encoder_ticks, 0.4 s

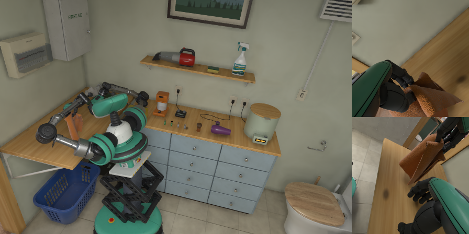R joints 114 75 -65 125 124 -80 -18, 388 -169 1023, 0 0 -100, 26 96 0, 56, tips 15 12 124, 21 82 125, 4 82 125, -13 83 121, -28 85 110. L joints 138 35 -78 120 83 -102 87, 444 38 1086, 14 1 -99, -99 -7 -14, 5, tips 18 -41 122, 21 -62 126, 4 -61 126, -13 -54 122, -28 -55 109. Torso joints 138. Base. Camera -694 1089 2011, 28 -81 -52, -92 -39 10
3342,2906,1309,3468,3458,1137,1840,56,15,12,124,21,82,125,4,82,125,-13,83,121,-28,85,110,3619,2441,1157,3412,2991,888,3033,5,18,-41,122,21,-62,126,4,-61,126,-13,-54,122,-28,-55,109,138,0,0,2048

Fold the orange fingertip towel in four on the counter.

3343,2907,1310,3471,3459,1137,1842,56,15,11,124,21,83,125,4,82,125,-13,83,121,-28,85,110,3620,2441,1158,3414,2993,887,3034,0,18,-65,111,20,-43,119,4,-50,121,-13,-54,121,-28,-55,109,139,56,-28,1971
